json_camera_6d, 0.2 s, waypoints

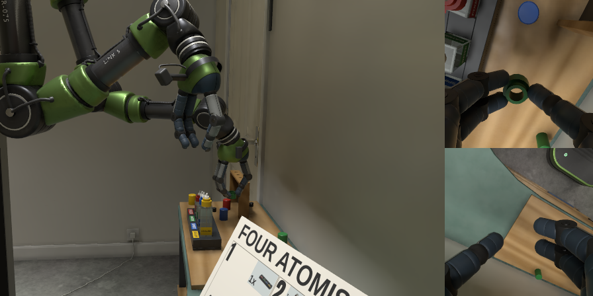R -44 -13 758, -3 99 16, -69 -14 71, 28, tips 0 -23 145, 12 22 146, -12 22 147. L 29 122 1168, -2 99 16, 92 -5 40, 17, tips 0 17 145, 12 -17 147, -12 -17 146. Base. Camera 1251, 3 -99 -16
{"right": {"position": [-0.044, -0.013, 0.758], "rotation": [-0.725, 0.094, -0.682, -0.688, -0.136, 0.713], "gripper": 0.028, "thumb": [0.000, -0.023, 0.145], "index": [0.012, 0.022, 0.146], "middle": [-0.012, 0.022, 0.147]}, "left": {"position": [0.029, 0.122, 1.168], "rotation": [-0.400, -0.154, 0.904, 0.916, -0.049, 0.397], "gripper": 0.017, "thumb": [0.000, 0.017, 0.145], "index": [0.012, -0.017, 0.147], "middle": [-0.012, -0.017, 0.146]}, "base": [0.000, 0.000, 0.000]}

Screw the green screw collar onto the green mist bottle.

{"right": {"position": [-0.044, -0.013, 0.758], "rotation": [-0.725, 0.093, -0.682, -0.688, -0.136, 0.713], "gripper": 0.028, "thumb": [0.000, -0.023, 0.145], "index": [0.012, 0.022, 0.146], "middle": [-0.012, 0.022, 0.147]}, "left": {"position": [-0.011, 0.095, 1.156], "rotation": [-0.568, -0.149, 0.810, 0.823, -0.070, 0.564], "gripper": 0.002, "thumb": [0.000, 0.012, 0.144], "index": [0.012, -0.011, 0.145], "middle": [-0.012, -0.014, 0.145]}, "base": [0.000, 0.000, 0.000]}
